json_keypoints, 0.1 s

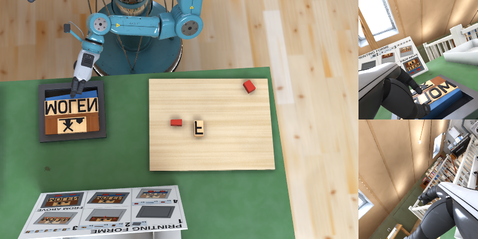R 550 -9 529, 63 77 1, 77 -64 1, 96, tips 15 -12 123, 21 106 124, 4 106 125. L 533 73 60, 53 -17 -83, -80 -43 -42, 14, tips 15 -27 124, 16 -67 126, 6 -44 74. Base. Camera 906 518 1492, -29 -7 -96, -42 91 6
{"right": {"points": [474.1, -102.1, 528.1, 505.5, 27.5, 528.9, 595.1, -46.2, 530.0], "thumb": [15.0, -12.0, 123.1], "index": [21.2, 105.6, 124.2], "middle": [4.1, 106.3, 125.3]}, "left": {"points": [469.6, 93.0, 160.2, 519.5, 66.0, 53.1, 546.3, 80.3, 67.2], "thumb": [14.9, -26.8, 124.3], "index": [15.6, -67.2, 125.7], "middle": [6.4, -43.5, 73.8]}, "base": [0.0, 0.0, 0.000]}

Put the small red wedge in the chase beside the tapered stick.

{"right": {"points": [474.0, -101.8, 528.0, 505.4, 27.7, 528.7, 595.0, -46.0, 529.8]}, "left": {"points": [469.6, 93.7, 160.6, 519.1, 66.2, 53.4, 547.2, 81.4, 68.2], "thumb": [14.9, -24.8, 124.3], "index": [15.0, -68.1, 125.7], "middle": [6.2, -42.9, 73.3]}, "base": [-0.1, 0.1, 0.000]}
